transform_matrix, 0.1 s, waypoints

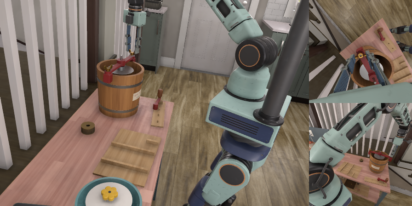R 639 -138 288, -1 -1 -100, -100 0 1, 40. Base. Camera -119 916 685, 43 -77 -47, -83 -54 11
matrix: -0.001 -1.000 -0.006 0.639 -1.000 0.001 -0.012 -0.138 0.012 0.006 -1.000 0.288; gripper: 0.040
base: 0.000 0.000 0.000

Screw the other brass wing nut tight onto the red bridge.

matrix: -0.809 -0.588 -0.012 0.639 -0.588 0.809 -0.002 -0.136 0.011 0.006 -1.000 0.285; gripper: 0.029
base: 0.001 0.000 0.000
